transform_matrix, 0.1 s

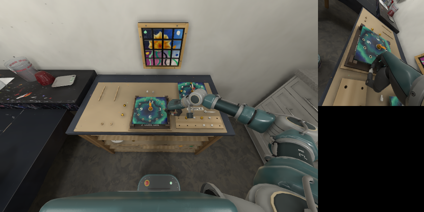R 485 -89 864, 0 1 -100, 30 95 1, 6, tips 18 32 106, 18 61 108, 7 45 63, -10 43 56, -22 42 51. Base. Head 0 54. Camera 127 -4 1454, 59 0 -81, 0 -100 0
matrix: -0.953 0.302 0.000 0.485 0.302 0.953 0.005 -0.089 0.001 0.005 -1.000 0.864; gripper: 0.006; thumb: 0.018 0.032 0.106; index: 0.018 0.061 0.108; middle: 0.007 0.045 0.063; ring: -0.010 0.043 0.056; little: -0.022 0.042 0.051
base: 0.000 0.000 0.000
head: -0.001 0.941

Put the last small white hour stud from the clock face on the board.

matrix: -0.991 0.132 -0.001 0.471 0.132 0.991 0.007 -0.114 0.002 0.006 -1.000 0.855; gripper: 0.000; thumb: 0.018 0.034 0.105; index: 0.019 0.056 0.105; middle: 0.007 0.044 0.063; ring: -0.010 0.043 0.055; little: -0.021 0.041 0.051
